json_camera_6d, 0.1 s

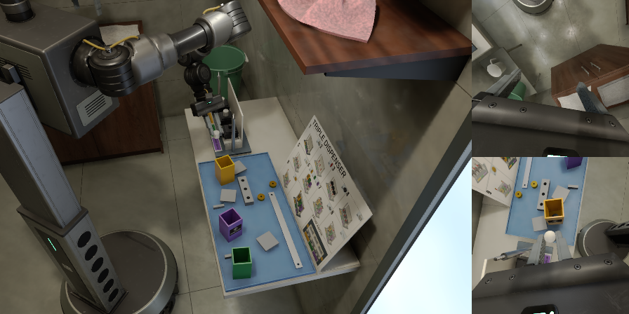R -75 -98 1372, 28 91 30, -83 39 -40, 21. L -599 -600 1515, -1 69 72, -88 -34 32, 110. Camera 1941, 1 -69 -72
{"right": {"position": [-0.075, -0.098, 1.372], "rotation": [0.481, 0.140, -0.865, -0.830, 0.391, -0.398], "gripper": 0.021}, "left": {"position": [-0.599, -0.600, 1.515], "rotation": [-0.469, 0.632, -0.617, -0.883, -0.344, 0.318], "gripper": 0.110}}

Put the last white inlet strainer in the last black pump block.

{"right": {"position": [-0.074, -0.118, 1.399], "rotation": [0.675, 0.011, -0.737, -0.610, 0.570, -0.550], "gripper": 0.011}, "left": {"position": [-0.599, -0.600, 1.514], "rotation": [-0.468, 0.632, -0.618, -0.884, -0.344, 0.318], "gripper": 0.110}}
